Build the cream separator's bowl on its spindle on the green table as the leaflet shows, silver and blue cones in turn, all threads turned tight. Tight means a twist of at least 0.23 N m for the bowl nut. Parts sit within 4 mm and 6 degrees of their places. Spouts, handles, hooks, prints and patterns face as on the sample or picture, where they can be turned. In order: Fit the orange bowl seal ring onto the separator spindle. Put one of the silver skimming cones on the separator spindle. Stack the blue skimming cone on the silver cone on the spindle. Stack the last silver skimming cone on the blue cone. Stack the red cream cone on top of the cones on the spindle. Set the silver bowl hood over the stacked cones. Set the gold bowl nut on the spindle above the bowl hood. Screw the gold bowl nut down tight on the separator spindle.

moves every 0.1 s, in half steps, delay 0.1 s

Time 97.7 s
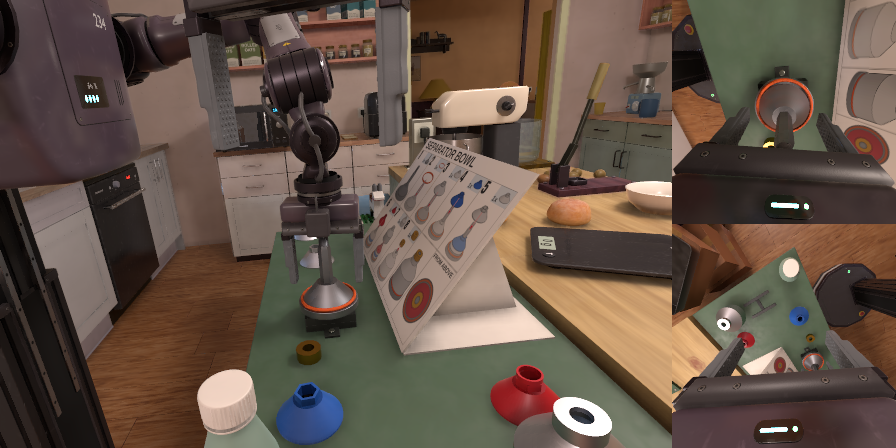C518 R492509315500600500406500534110e424424284 L490570385500600500600500492091e470464447

L498498500
hold
hold
hold
L497490509
L495476517500504500500
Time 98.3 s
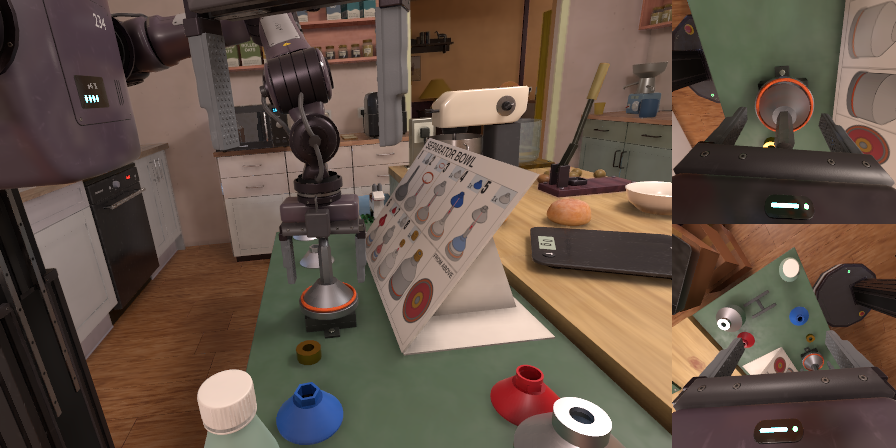C518 R492509315500600500406500534110e424424284 L490570385500600500600500492097e470464447

L491470540500510500500
L489476573500516498500e489470563
L487484596498522498500e482470580
L484490602498524500500e476474581
R496498503 L482494603500524500500
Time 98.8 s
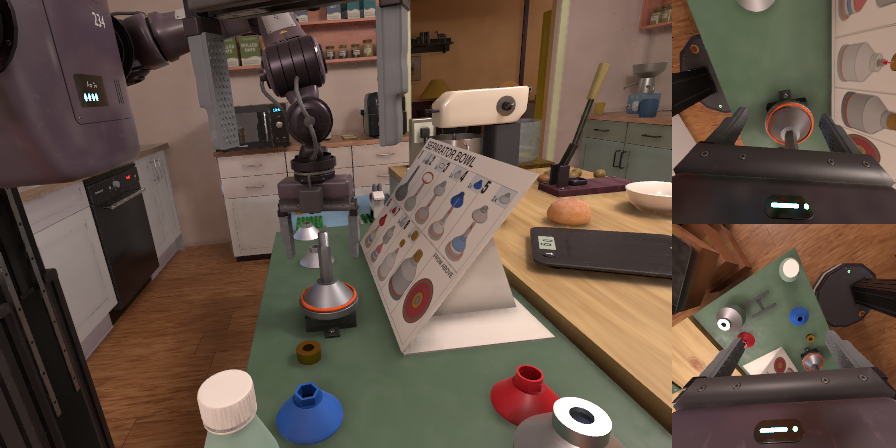C518 R492509315500600500406500534110e425424284 L488564400500600500598500480097e467457461

L484494602502524500500
L484494602500524502500
L484496602500524502500
L485508596500526500500e456510575
L486524584500524500500e464538569
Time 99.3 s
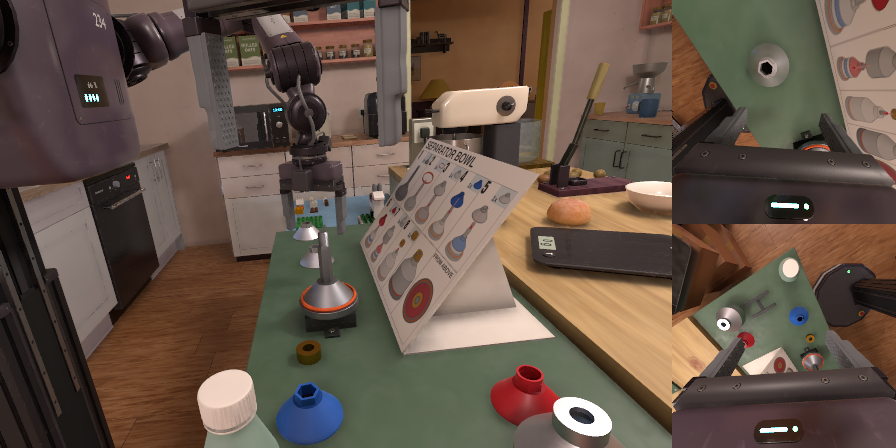C518 R492509315500600500406500534110e424424284 L484563428500600500591500458097e456453484

L488534559502520500500e479544544
L495534527502512500500
L499524504500506500500
L498510498
L498502498
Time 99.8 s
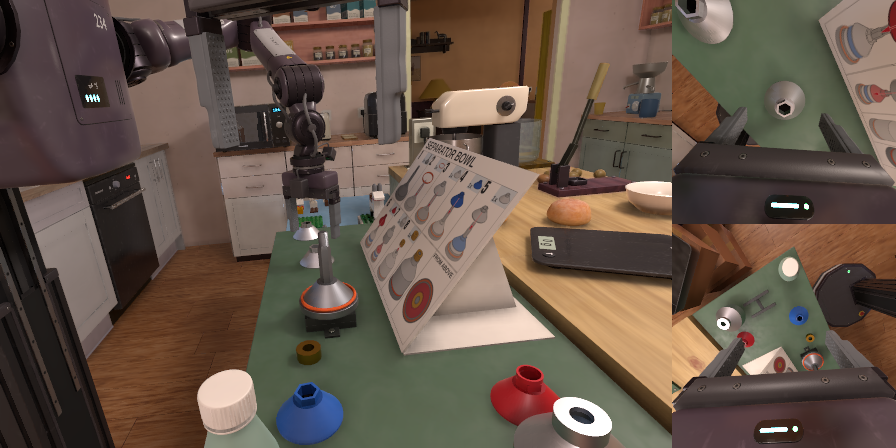C518 R492509316500600500406500534110e424424284 L482571441500600500583500444097e451461495

hold
hold
L498506500500498500460
L498514500500498500460
L498516500500498500460
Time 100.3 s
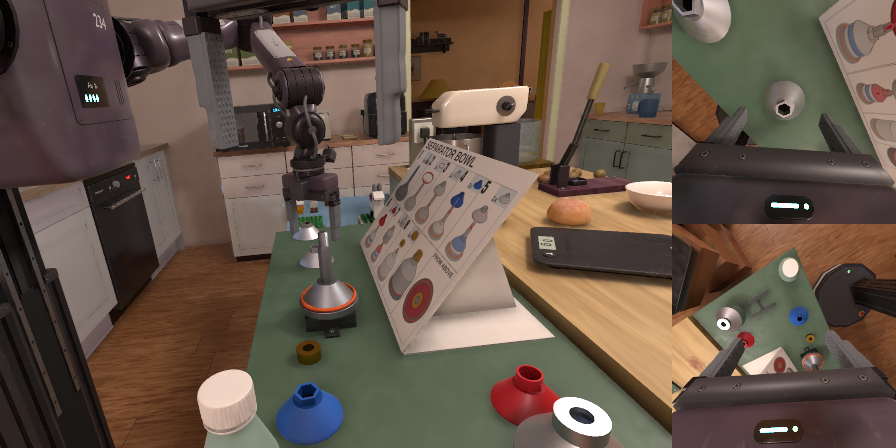C518 R492509316500600500406500534110e424424284 L482571440500600500583500445097e451461495

L498516500e504522501
L496516501500498498500e501526506
L496518501500498498460e504524499
L498516500500498500470e506518497
L498514500
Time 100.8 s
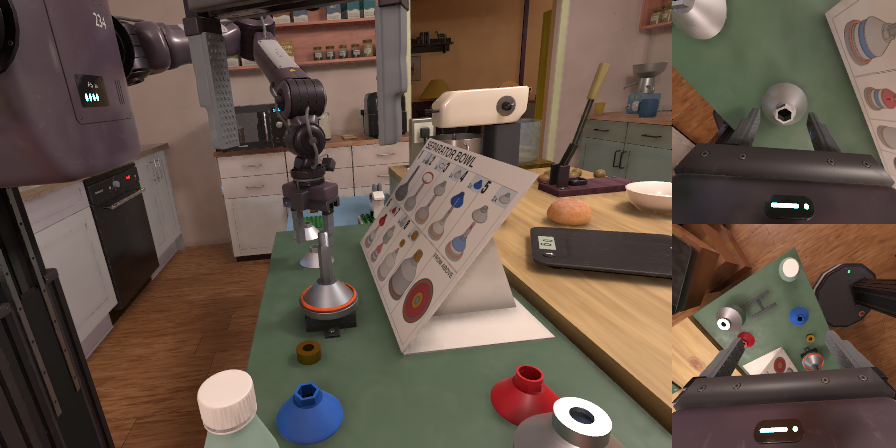C518 R492509316500600500406500534110e424424284 L482577440500600500584500446057e452466495

L498508500
hold
hold
hold
hold
hold
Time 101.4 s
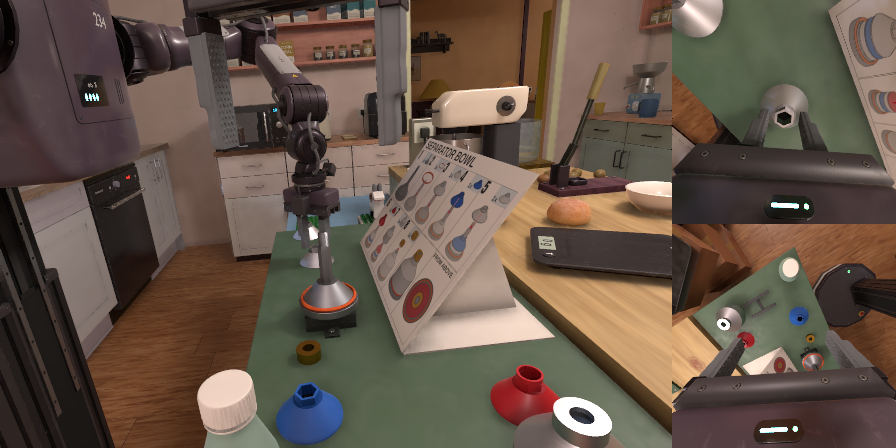C518 R492509315500600500406500534110e425424284 L482579440500600500584500446040e453468495

L498498500500500500480
hold
hold
hold
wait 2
L498488500500500498494
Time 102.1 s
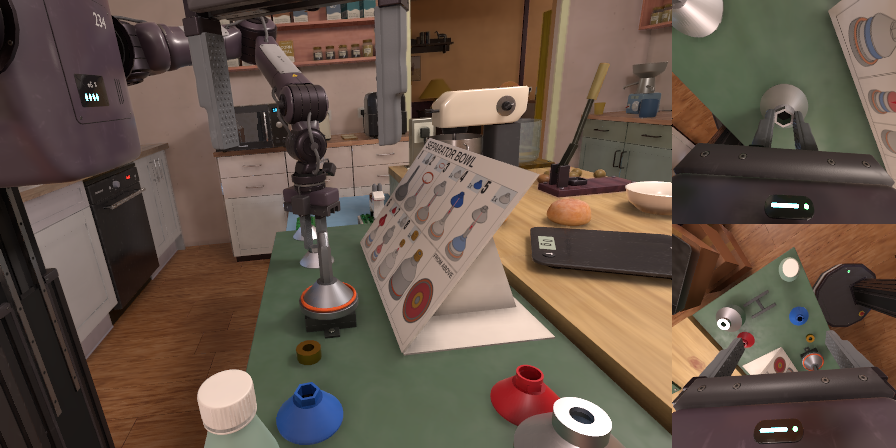C518 R492509315500600500406500534110e425424284 L482578440500600500584500446024e453468495

L499466496
L500442480
L503424457500498502500
L507418438500496502500
L509420427500496500500e526462451
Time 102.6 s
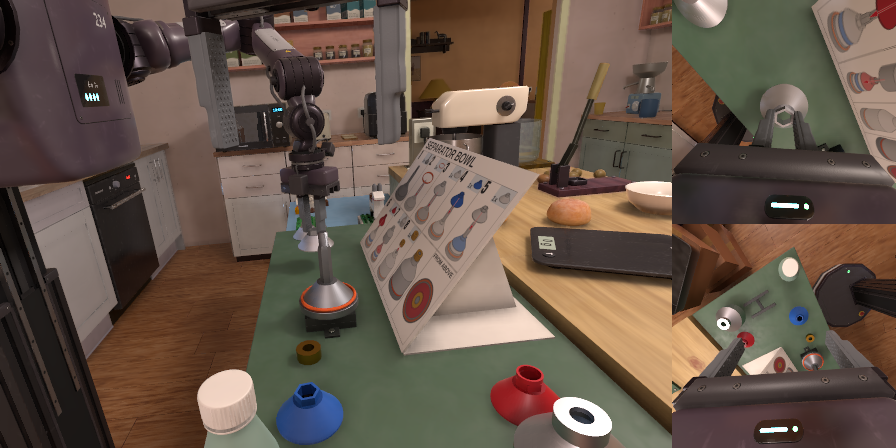C518 R492509316500600500406500534110e425424284 L483565434500600500585500447024e453463494

L509420423500496500500e526458443
L509422423500496500500e524458439
L509424423500496500500e518444428
L508426421500494500500e513446427
L509432415e511452423
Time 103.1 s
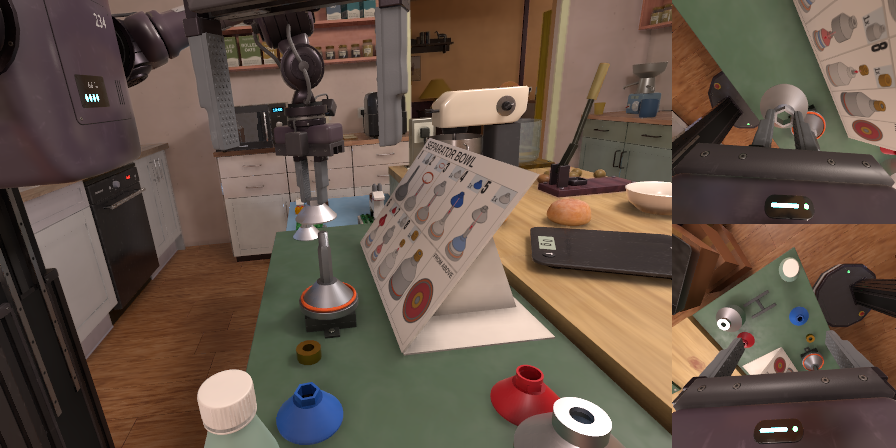C518 R492509315500600500406500534110e424424284 L486543412500600500587500451024e458450478

L513444410498496500500e509456413
L512466408498496500500e511474411
L513498410500496500500
L509522433500496500500
L503534471
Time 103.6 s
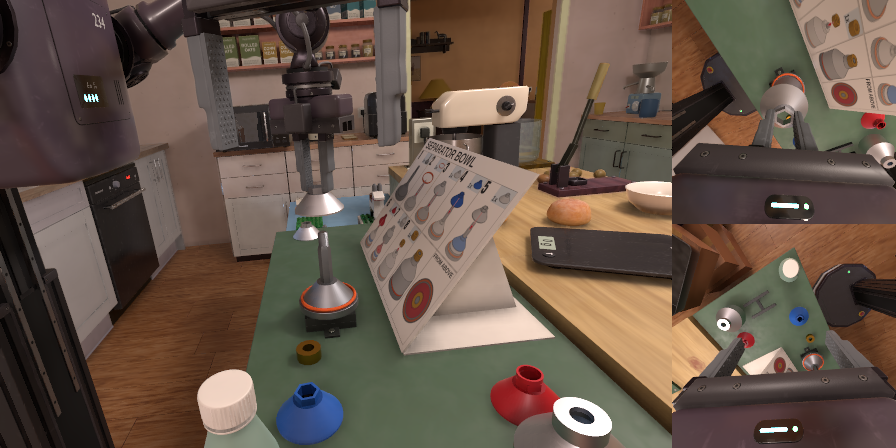C518 R492509315500600500406500534110e425424284 L489535387499600501589501454024e462441455

L500528498
hold
hold
L496498501
hold
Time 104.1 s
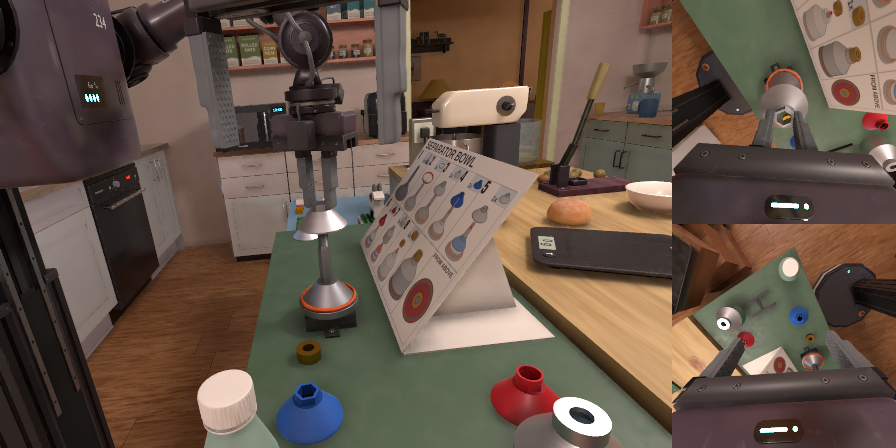C518 R492509316500600500406500534110e424424284 L490540386500600500589500455024e464445451

hold
L498516502
L498532502
L498542502
L498546502
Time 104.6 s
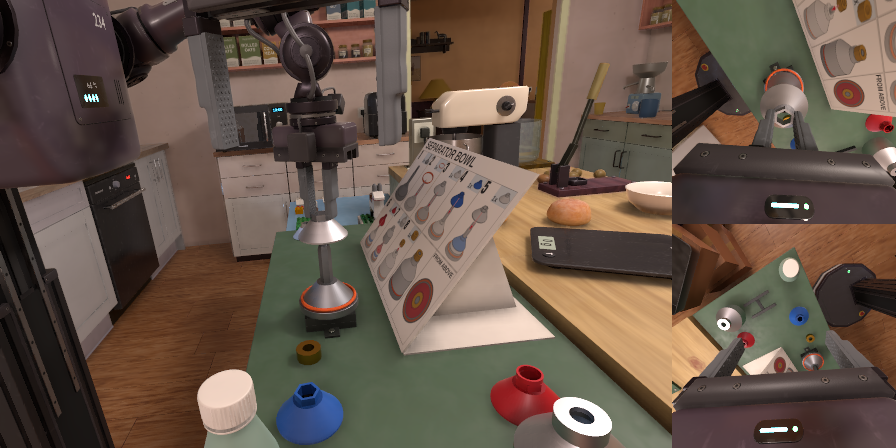C518 R492509315500600500406500534110e424424284 L490545385500600500589500455024e465447450

L496548503
L496548501
L498548502
L498546502e508524486
L498546502e506522487
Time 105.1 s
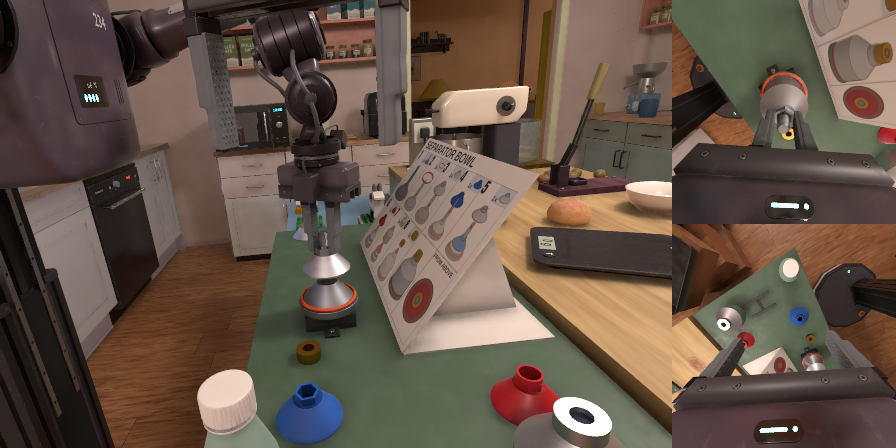C518 R492509315500600500406500534110e424424284 L490558385499600500589501455024e467455449

L498542500
L496534503
L498520502
L496510503
hold
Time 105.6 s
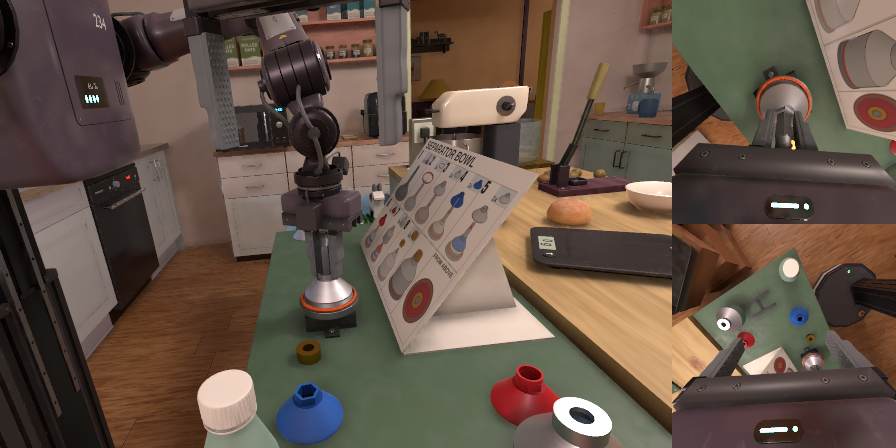C518 R492509315500600500406500534110e424424284 L490568385500600500589500455024e469460446

hold
hold
R498498502500500500460 L498498502500500498516
R498498502500500500460
R496498503500500500460
hold
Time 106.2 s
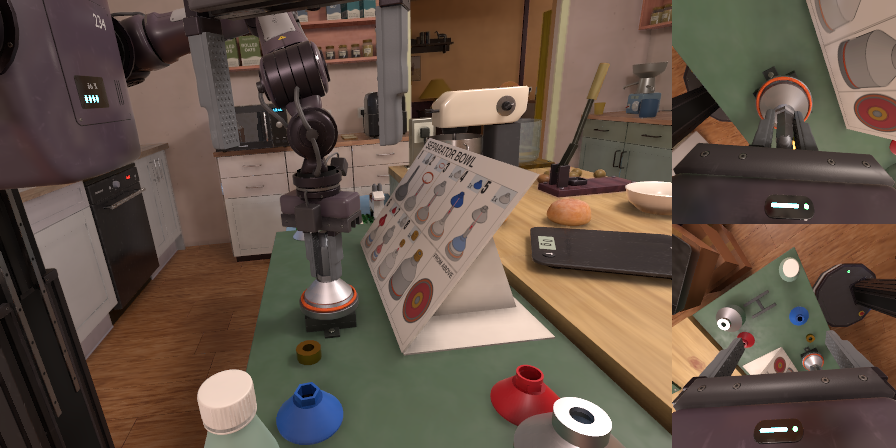C518 R493509315500600500406500534109e425424284 L490568385500600500589500455029e469461447

R496498501500500500460
R498498500500500498460
R498498502
R496498503500500500500
hold
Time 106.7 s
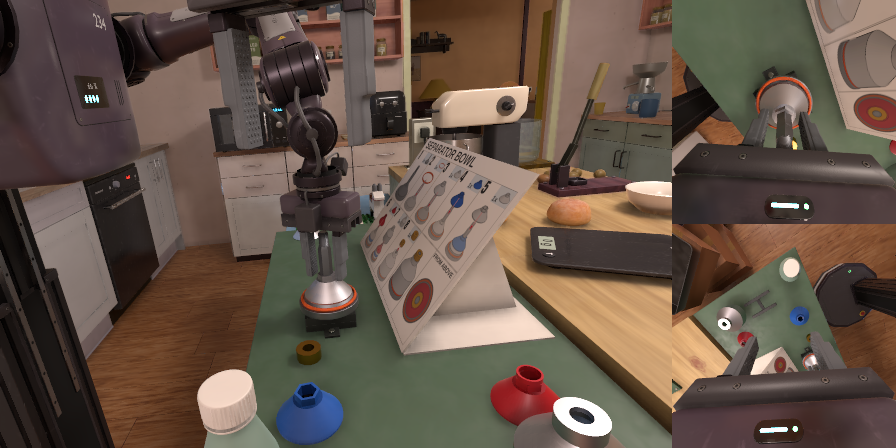C518 R492509315500600500406500534066e424424284 L490568385500600500589500455040e469460447

hold
hold
hold
R495510505500494500500 L498486500
R494528513500484500500 L498466500500502500500
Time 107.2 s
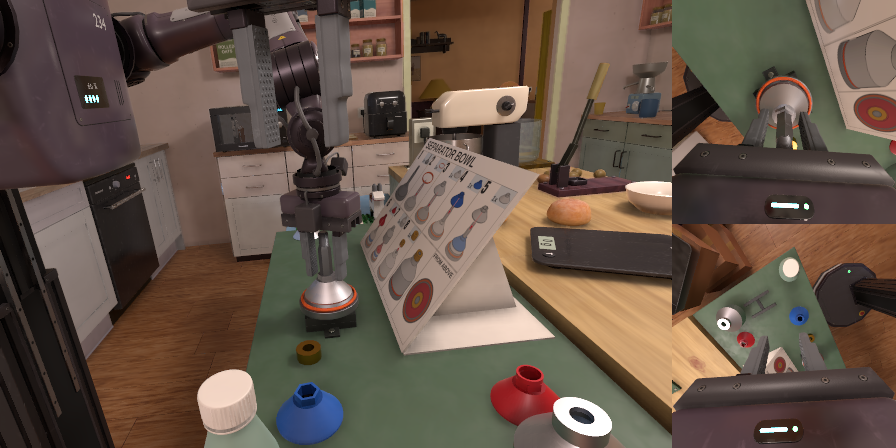C518 R492509315500600500406500533040e424424284 L490568385500600500589500455040e469460447

R489554520500472500500 L498440502500504500500
R487578529500462500500 L497414505500506500500
R486590533500454500500 L495406519500510500500e480442524
R484596535500450498500 L489412543500512502500e475442543
R484596535500450498500 L486440570500512502500e475458563
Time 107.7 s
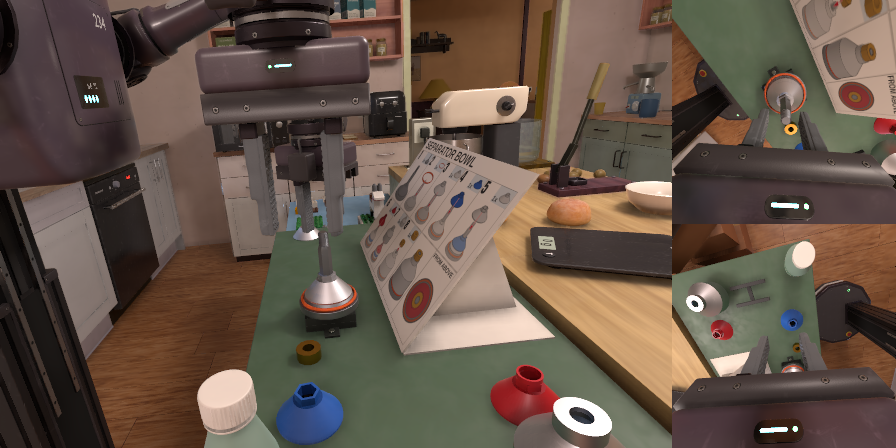C518 R490528322499600500400499500040e431428283 L489548388501600500586500449040e466450451

R486596537500450500500e564538505 L482480593500512500500e477480579
R486596537500450500500e568548506 L482510603500512500500e478496583
R486598533502450498500e566554507 L482524603500510500500e476504581
R487594531502452498500e564548517 L481530601500510500500e473508578
R486588527500458500500e562540530 L479530601500510500500e467512575
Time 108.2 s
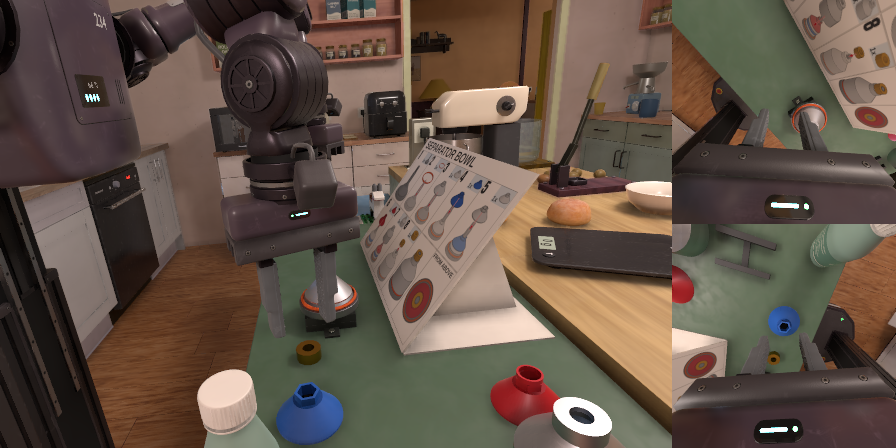C518 R487556331500600500411500454040e448438285 L485546413500600500580500441040e458444473

R488572522500466500500 L479530601500510500500e462514574
R492548514500480498500 L480528603500510500500e458514570
R497526505500490498500 L480528603502510500500e456528573
L479530599502508500500e451554580
R498500500 L481530601500508500500e443558577
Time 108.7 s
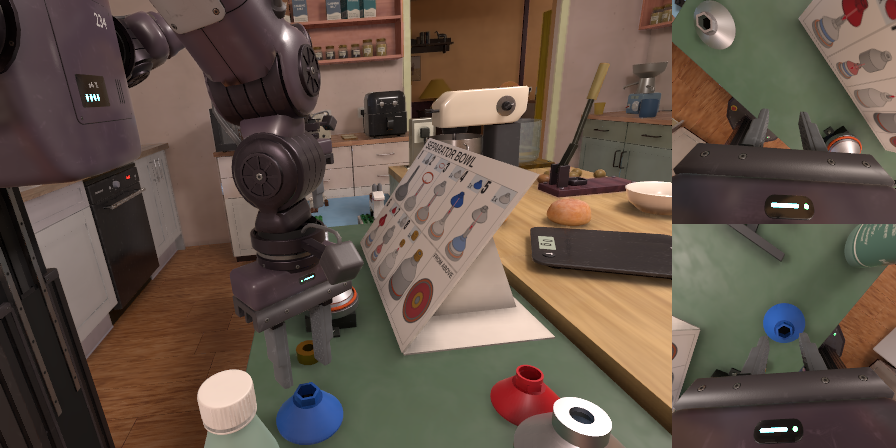C518 R485571335500600500424500435040e459446291 L480555441500600500574500433040e447449494

R498498500 L482530603500510500500e435550568
L482530603502510500500e433548559
L481530599502510500500
L482530595500510500500e434542540
L483532588500508500500e440540531
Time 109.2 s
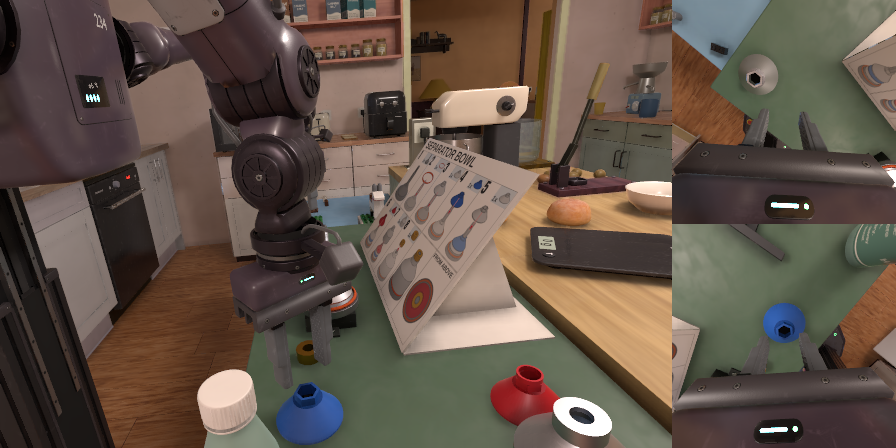C518 R485571335500600500424500435040e459446291 L476563469500600500568499427040e428463513

L486532570502506500500e459534519
L493528540502506500500e481524509
L497520515
L498508502
hold
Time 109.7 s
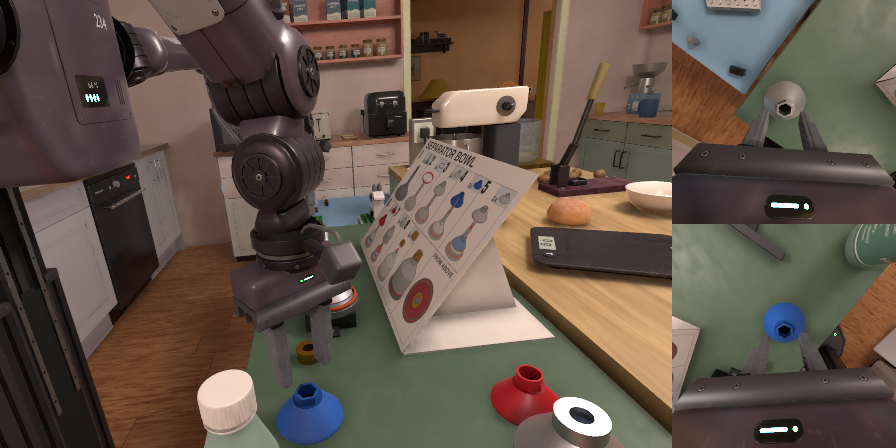C518 R485571335500600500424500435040e459446291 L474571482500600500564500423040e417471518

hold
L498498498
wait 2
R499500496 L499500496
hold
L499498496
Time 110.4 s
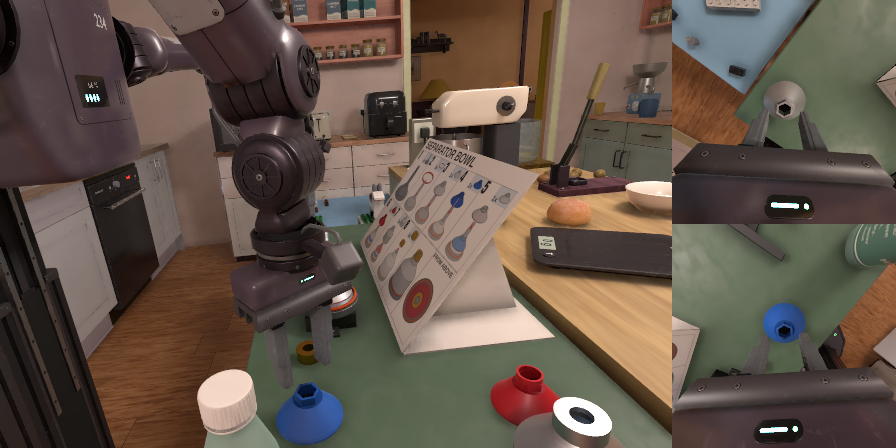C518 R485571335500600500424500435040e459446291 L474571481500600500564500424040e417471518

hold
hold
R498510498500502500500
R498520498
R498526498502502500500
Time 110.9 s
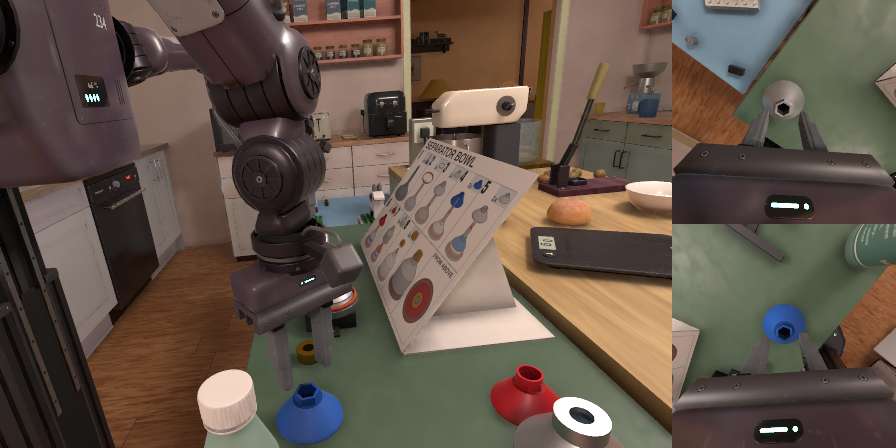C518 R485572335500600499423500436040e460446291 L474571481500600500564500424040e418471518

R498526498502502500500
R498520498500502500500
R498514500
R498506500
hold
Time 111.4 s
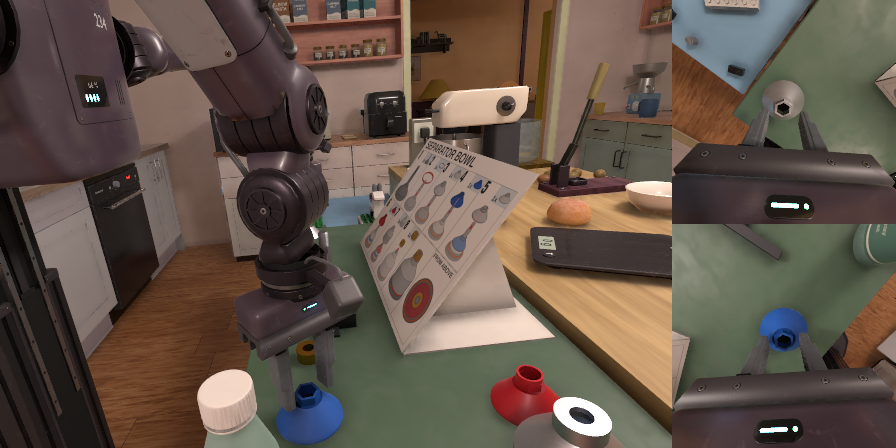C518 R485578335500600500422500437040e462450293 L474571481500600500564500424040e418471518

hold
R498500498500500500480
hold
hold
hold
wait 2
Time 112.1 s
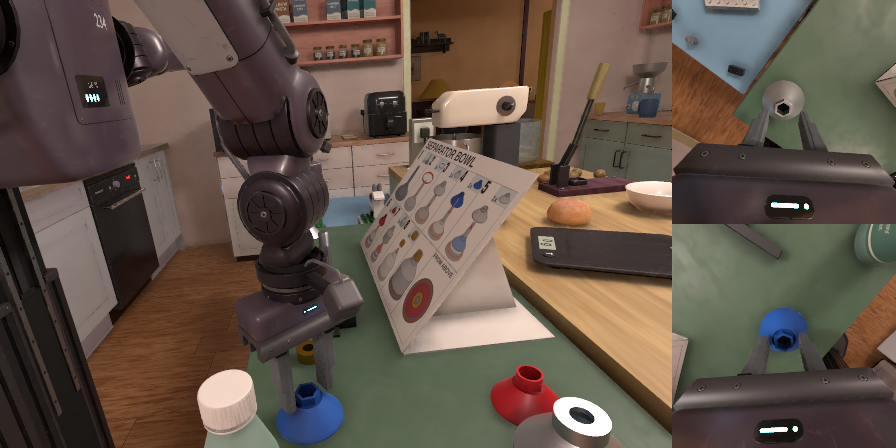C518 R485578335500600500422500437032e463451293 L474571481500600500564500424040e418471518

hold
hold
R498488498500500500494
R498470498
R498446500
R498424500
